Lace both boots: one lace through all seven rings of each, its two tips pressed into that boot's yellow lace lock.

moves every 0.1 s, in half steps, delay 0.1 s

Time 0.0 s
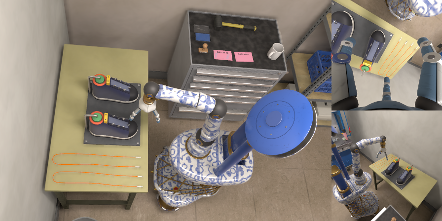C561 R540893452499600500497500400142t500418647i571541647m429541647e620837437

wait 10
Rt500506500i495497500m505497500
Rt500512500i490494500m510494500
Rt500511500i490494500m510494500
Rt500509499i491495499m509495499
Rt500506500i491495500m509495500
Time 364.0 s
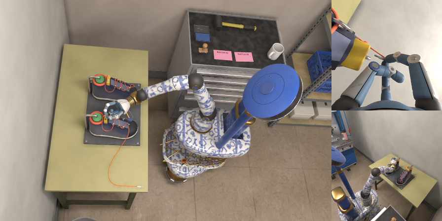C561 R488923457422496438504400501013t500528603i508501635m492501635e607883501

hold
hold
R499502499499498501500
R497508500497498500500
R496514501496500501500
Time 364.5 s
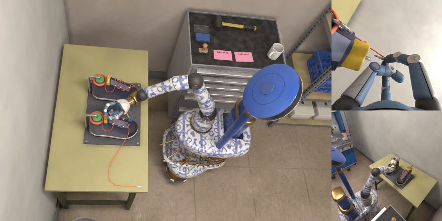C561 R488923457422495437505400502013t500528603i508501635m492501635e606883501

R496514501496500501500
R497514500496498501500
R499510499
R500508500
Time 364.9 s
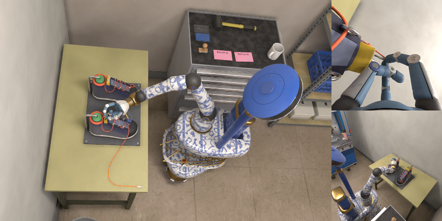C561 R487926457423493437505400505013t500528603i508501635m492501635e603885502

R500506500
hold
hold
R500500500
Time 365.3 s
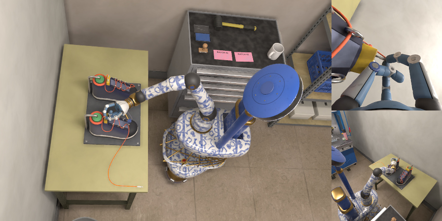C561 R487927457423492437506400505014t500528603i508502635m492502635e602886502

R500498500
R500492500
R500488500
R500488500
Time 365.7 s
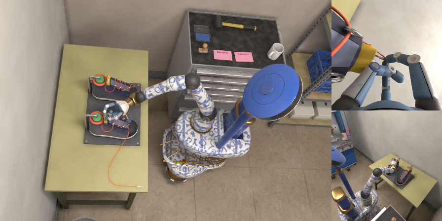C561 R487926457423493437505400505013t500528603i508502635m492502635e603885502

R500490500
hold
hold
hold
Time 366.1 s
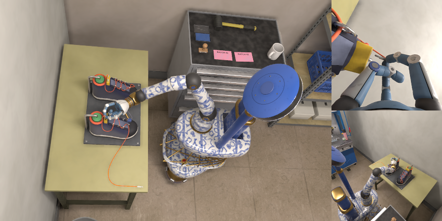C561 R487924457423493437505400505013t500528603i508501635m492502635e604885502

R500504500500502497500
R499508501
R499512501
R500514500
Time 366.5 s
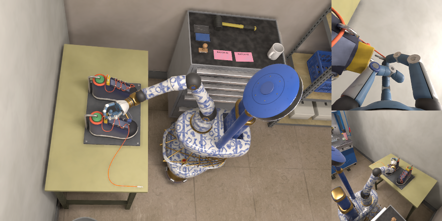C561 R487925457422494438504400505013t500528603i508501635m492502635e604885502

R501510499501500499500
R500506500
R499506501
hold
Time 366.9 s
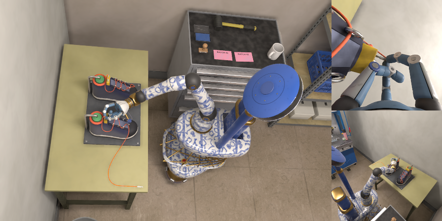C561 R487927457422494437504400504014t500528603i508503636m492503635e603885502

hold
R500502500
R500498500
R500494500
R500488500
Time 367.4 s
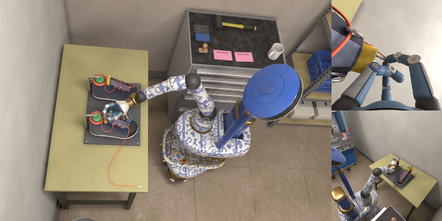C561 R487927457422494437504400504014t500528603i508502636m492503635e603885502

R500488500
R500492500
hold
R500498500
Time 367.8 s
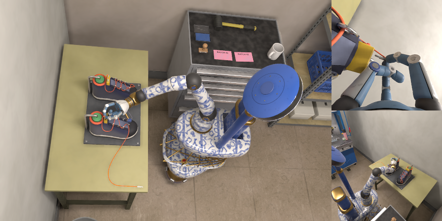C561 R487925457422495437504400504013t500528603i508501635m492502635e604884502

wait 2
R501502501499500499500
R504506502
R503510500497500500500
R503510500
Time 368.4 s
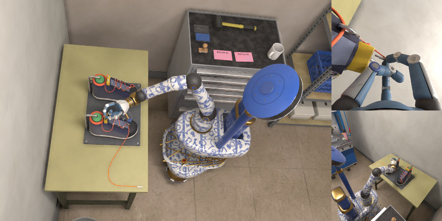C561 R488925457422495438503400505013t500528603i508501635m492502635e604884502

R501510499
R500506500
hold
hold
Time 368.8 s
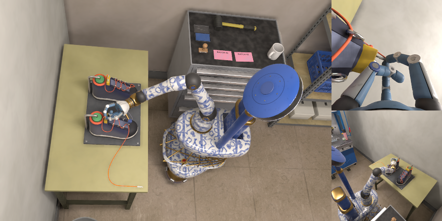C561 R488927457422494438503400506014t500528603i508502635m492502635e603885502

hold
R500504500
R500506500
R500510500
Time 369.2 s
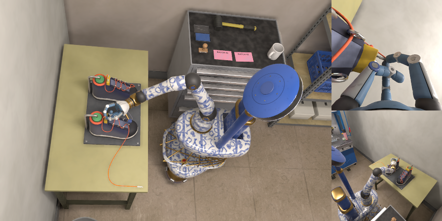C561 R488927457422494438503400506013t500528603i508502635m492502635e603885502

R500512500
R500516500
R500518500
R500518500
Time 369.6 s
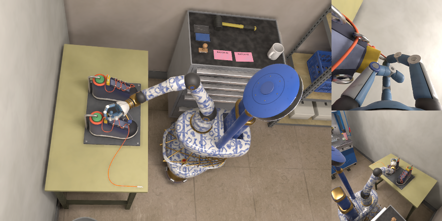C561 R488929457422494438504400506014t500528603i508503636m492504636e602886502

R500520500t500499497
R499522501t500497498
R499522501t500495501
Rt500493503
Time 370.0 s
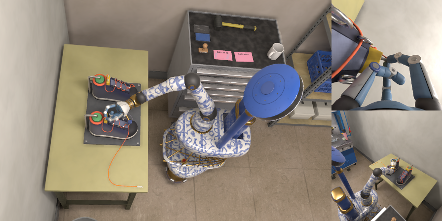C561 R489930457422495438503400505015t500529598i507504636m491505636e602886502

R496522501t500493503
Rt500494502
hold
R497522503497498503500t500504499i507504502m495503501
